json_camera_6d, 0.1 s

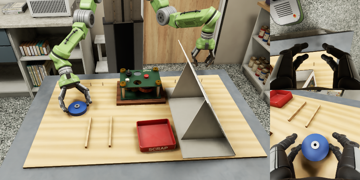R -259 70 989, 36 92 -15, -89 29 -35, 97, tips 18 -57 147, 18 56 147, -18 47 148, -18 -46 148. L 363 -150 1208, 1 79 62, 99 5 -9, 38, tips 18 27 147, 18 -27 147, -18 -27 147, -18 27 147. Base. Camera 698, -2 -79 -61
{"right": {"position": [-0.259, 0.070, 0.989], "rotation": [0.279, -0.259, -0.925, -0.891, 0.288, -0.350], "gripper": 0.097, "thumb": [0.018, -0.057, 0.147], "index": [0.018, 0.056, 0.147], "middle": [-0.018, 0.047, 0.148], "ring": [-0.018, -0.046, 0.148]}, "left": {"position": [0.363, -0.150, 1.208], "rotation": [0.105, -0.616, 0.781, 0.994, 0.054, -0.091], "gripper": 0.038, "thumb": [0.018, 0.027, 0.147], "index": [0.018, -0.027, 0.147], "middle": [-0.018, -0.027, 0.147], "ring": [-0.018, 0.027, 0.147]}, "base": [0.000, 0.000, 0.000]}

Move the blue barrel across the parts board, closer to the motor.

{"right": {"position": [-0.259, 0.070, 0.989], "rotation": [0.277, -0.257, -0.926, -0.892, 0.290, -0.348], "gripper": 0.099, "thumb": [0.018, -0.058, 0.147], "index": [0.018, 0.058, 0.147], "middle": [-0.018, 0.048, 0.148], "ring": [-0.018, -0.048, 0.147]}, "left": {"position": [0.363, -0.150, 1.208], "rotation": [0.105, -0.616, 0.781, 0.994, 0.054, -0.092], "gripper": 0.038, "thumb": [0.018, 0.027, 0.147], "index": [0.018, -0.027, 0.147], "middle": [-0.018, -0.027, 0.147], "ring": [-0.018, 0.027, 0.147]}, "base": [0.000, 0.000, 0.000]}
